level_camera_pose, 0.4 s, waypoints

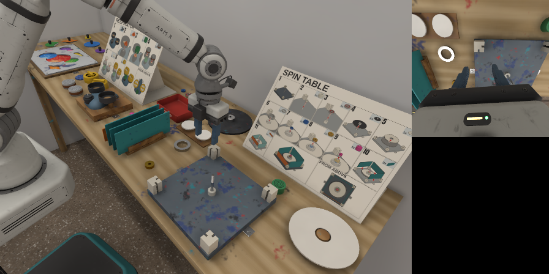R 19 466 614, 0 100 -1, 74 0 -67, 54. Base. Camera 1443, 2 61 79, 100 -4 0
R505617403500600499574500433054 B500500500

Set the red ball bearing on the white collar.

R499622441499600499585500447054
